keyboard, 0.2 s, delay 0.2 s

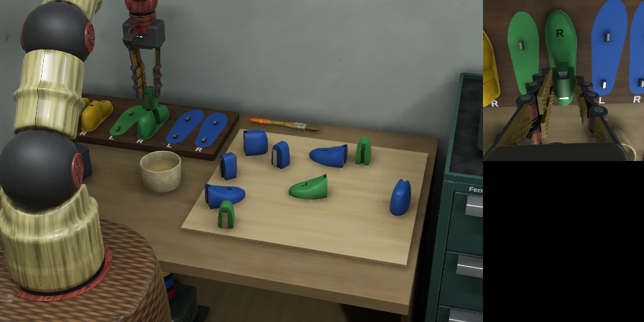R -253 912 1809, -1 100 0, 96 1 -28, 28. Base. Camera 1822, -1 53 85, 100 2 0

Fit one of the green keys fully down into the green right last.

> f4 s1 x28
